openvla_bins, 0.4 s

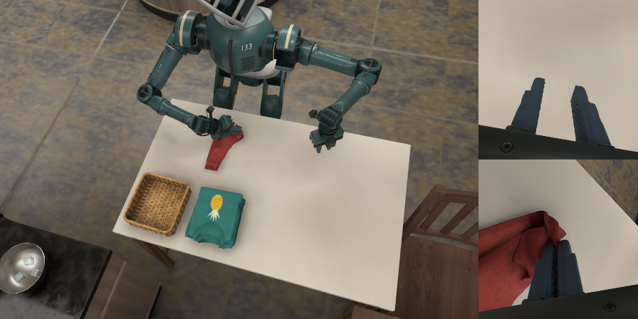R -7 -128 1614, 70 5 71, 58 -62 -53, 3. L 323 -44 1411, 8 46 88, 94 -32 8, 30. Base. Camera 1407, -8 -46 -88

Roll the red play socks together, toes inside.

124 132 131 139 146 118 9 128 128 128 128 128 128 70 128 128 128
